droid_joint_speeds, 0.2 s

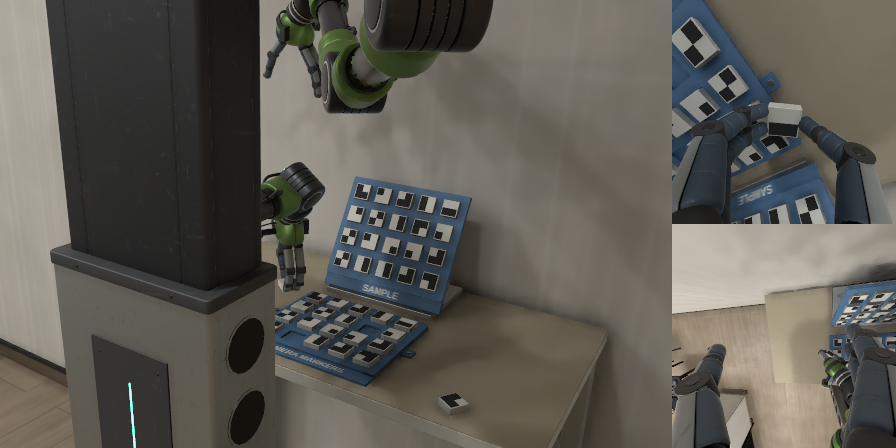R joints -42 63 60 27 -79 135, 618 330 456, 21 17 -96, -1 -98 -17, 126, tips 0 -75 145, 12 74 146, -12 74 146. L joints -12 -9 110 -36 -82 -117, 439 215 64, 0 1 -100, 61 79 1, 31, tips 0 24 145, 12 -24 147, -12 -24 147. Torso joints 715. Base. Camera -629 -540 632, 81 49 -32, 52 -85 3

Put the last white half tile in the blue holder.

[0.00, 0.00, 0.00, 0.00, 0.00, 0.00, 0.00, 0.000, 0.000, 0.000, 0.000, 0.000, 0.000, 0.000, 0.000, 0.000, -0.50, -0.58, 0.47, 0.35, 0.54, -0.71, 0.87, 0.000, 0.000, 0.000, 0.000, 0.000, 0.000, 0.000, 0.000, 0.000, 0.000, 0.000, 0.000, 0.00]
